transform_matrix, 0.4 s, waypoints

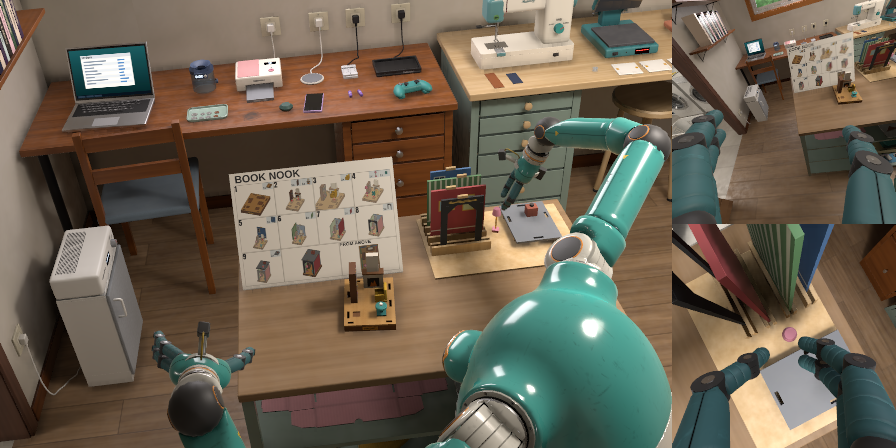R 347 -650 982, 37 9 -93, 24 -97 0, 31, tips 0 -25 146, 12 24 146, -12 23 147. L 464 360 1271, 62 -66 -43, -78 -56 -26, 126, tips 0 75 145, 12 -74 147, -12 -74 147. Base. Camera -247 941 2152, 47 -65 -59, -83 -55 -7
right matrix: 0.899 0.239 0.366 0.347 0.222 -0.971 0.089 -0.650 0.377 0.001 -0.926 0.982; gripper: 0.031; thumb: 0.000 -0.025 0.146; index: 0.012 0.024 0.146; middle: -0.012 0.023 0.147
left matrix: 0.067 -0.783 0.619 0.464 -0.496 -0.564 -0.660 0.360 0.866 -0.263 -0.426 1.271; gripper: 0.126; thumb: 0.000 0.075 0.145; index: 0.012 -0.074 0.147; middle: -0.012 -0.074 0.147
base: 0.000 0.000 0.000

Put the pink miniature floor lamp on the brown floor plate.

right matrix: 0.898 0.246 0.364 0.355 0.230 -0.969 0.087 -0.655 0.374 0.006 -0.927 0.974; index: 0.012 0.024 0.147
left matrix: 0.064 -0.785 0.616 0.463 -0.496 -0.561 -0.663 0.359 0.866 -0.263 -0.425 1.270
